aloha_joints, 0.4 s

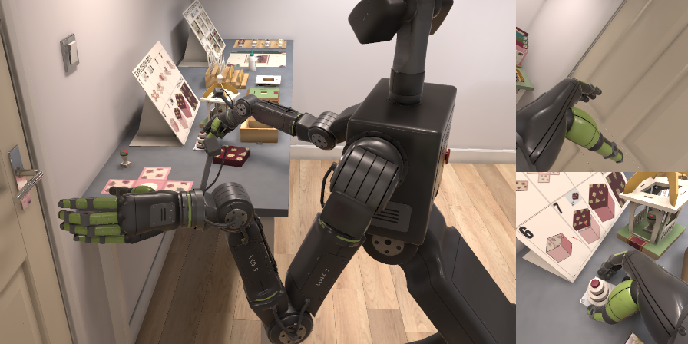R joints 50 25 -8 45 22 -46 62, 730 -414 28, 52 44 -73, 54 -83 -11, 54, tips 15 13 124, 24 83 125, 6 82 125, -10 40 65, -22 39 59. L joints 18 11 38 143 1 -68 72, 417 471 347, 100 5 -8, 2 -96 -27, 96, tips 15 12 123, 21 -106 124, 4 -106 125, -13 -107 122, -28 -104 102. Torso joints 376. Base. Camera -119 1020 773, 36 -81 -47, -91 -41 -1
[0.317, 0.192, 0.657, 2.492, 0.016, -1.186, 1.257, 1.00, 0.015, 0.012, 0.123, 0.021, -0.106, 0.124, 0.004, -0.106, 0.125, -0.013, -0.107, 0.122, -0.028, -0.104, 0.102, 0.876, 0.431, -0.141, 0.785, 0.388, -0.806, 1.078, 0.56, 0.015, 0.013, 0.124, 0.024, 0.083, 0.125, 0.006, 0.082, 0.125, -0.010, 0.040, 0.065, -0.022, 0.039, 0.059, 0.376, 0.000, 0.000, 0.000]

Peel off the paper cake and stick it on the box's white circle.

[0.317, 0.192, 0.657, 2.491, 0.016, -1.186, 1.258, 1.00, 0.015, 0.012, 0.123, 0.021, -0.106, 0.124, 0.004, -0.106, 0.125, -0.013, -0.107, 0.122, -0.028, -0.104, 0.102, 0.878, 0.430, -0.141, 0.781, 0.386, -0.805, 1.079, 0.55, 0.015, 0.016, 0.124, 0.024, 0.079, 0.125, 0.006, 0.079, 0.125, -0.010, 0.040, 0.066, -0.021, 0.039, 0.059, 0.376, 0.000, 0.000, 0.000]
